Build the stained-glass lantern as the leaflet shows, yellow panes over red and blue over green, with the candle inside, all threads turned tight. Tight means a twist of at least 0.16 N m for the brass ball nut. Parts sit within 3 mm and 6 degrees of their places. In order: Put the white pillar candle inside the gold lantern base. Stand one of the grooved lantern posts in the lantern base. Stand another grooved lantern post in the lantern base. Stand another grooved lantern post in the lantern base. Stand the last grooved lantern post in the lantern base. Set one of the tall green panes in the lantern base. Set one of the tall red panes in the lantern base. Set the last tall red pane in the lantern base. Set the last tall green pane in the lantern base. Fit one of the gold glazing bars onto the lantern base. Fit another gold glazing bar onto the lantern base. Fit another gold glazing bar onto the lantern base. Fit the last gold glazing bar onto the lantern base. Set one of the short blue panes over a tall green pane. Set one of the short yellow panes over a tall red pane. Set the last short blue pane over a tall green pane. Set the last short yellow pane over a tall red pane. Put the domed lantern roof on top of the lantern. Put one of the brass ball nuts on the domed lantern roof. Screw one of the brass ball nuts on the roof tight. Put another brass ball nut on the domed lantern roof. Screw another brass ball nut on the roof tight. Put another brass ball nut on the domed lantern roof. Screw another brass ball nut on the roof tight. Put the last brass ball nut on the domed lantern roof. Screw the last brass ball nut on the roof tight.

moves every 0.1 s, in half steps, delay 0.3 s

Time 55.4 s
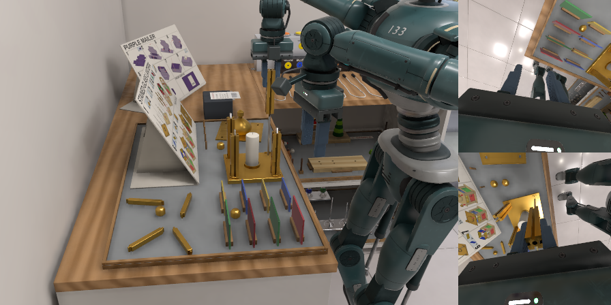C528 R528602555499600500600501509022e546541627 L541597444501600500471500596047e601556401

R500538500
R497564500
R497584500e485534493
R497594500e485536493
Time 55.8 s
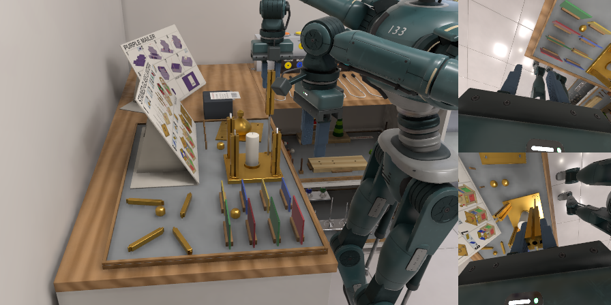C528 R528603555499600500600501509022e545541627 L541597444501600500471500596047e601556401

R497592500e485538490
R497586500499500502500e486538492
R497576500
R497554500
